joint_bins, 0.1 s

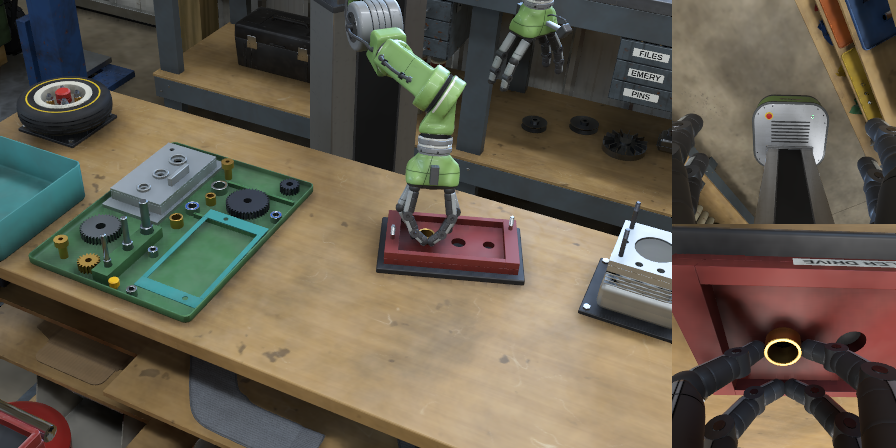R joints 13 12 18 67 143 94 85, 599 -358 46, 28 -22 -93, 59 81 -1, 26, tips 18 -22 147, 18 21 146, -18 7 146, -18 -7 146. L joints -26 -41 88 62 126 141 -118, 386 46 167, 0 0 -100, 0 -100 0, 126, tips 18 74 147, 18 -74 147, -18 -74 147, -18 74 147. Torso joints 801. Base. Camera 1546 -1172 984, -67 44 -60, 54 84 2

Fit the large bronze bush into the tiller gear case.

128 128 128 128 128 128 128 58 128 127 128 128 129 128 128 130 128 128 126 128 128 128 128 128 128 128 128 255 128 128 128 128 128 128 128 128 128 128 128 128 128 128 128 128
